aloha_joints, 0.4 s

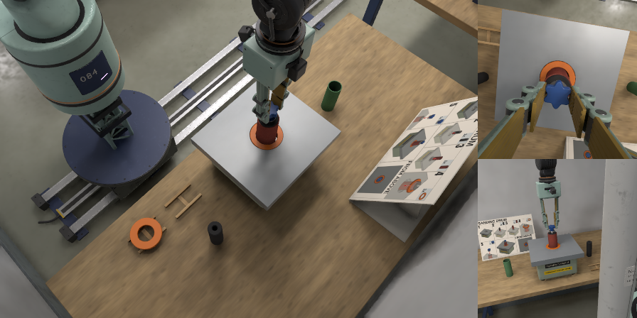R joints -15 30 111 0 39 -166, 700 184 312, 0 0 -100, -2 100 0, 39. Torso joints 155. Camera 995 -232 1113, -29 30 -91, 72 69 0
[-0.268, 0.518, 1.935, 0.002, 0.687, -2.897, 0.22, 0.155]

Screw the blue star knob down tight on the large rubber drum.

[-0.268, 0.525, 1.939, 0.002, 0.676, -2.896, 0.17, 0.155]
